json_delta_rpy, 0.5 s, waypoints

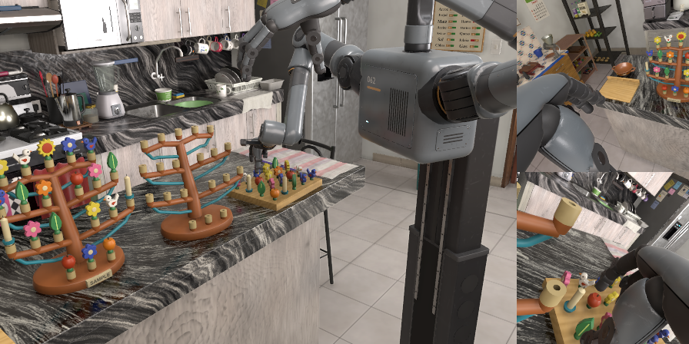R 282 -536 184, 3 -29 -96, -21 -94 28, 33, tips 17 13 124, 27 80 125, 6 44 75, -13 40 67. L 530 277 641, -2 -34 -94, -96 26 -7, 96, tips 17 13 122, 29 -106 123, 6 -107 125, -18 -107 121. Base. Camera 836 969 743, -33 -88 -35, -93 36 -3

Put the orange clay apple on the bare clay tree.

{"right": {"position": {"x": -74.9, "y": -2.3, "z": -67.0}, "rotation": {"roll": -1.4, "pitch": 0.3, "yaw": -10.2}, "grip": 0.35, "thumb": {"thumb_x": -0.8, "thumb_y": -0.6, "thumb_z": 0.0}, "index": {"index_x": -0.4, "index_y": 0.2, "index_z": 0.0}, "middle": {"middle_x": 0.0, "middle_y": 0.1, "middle_z": 0.3}, "ring": {"ring_x": 0.1, "ring_y": 0.0, "ring_z": -0.1}}, "left": {"position": {"x": 0.7, "y": 0.6, "z": -0.4}}}
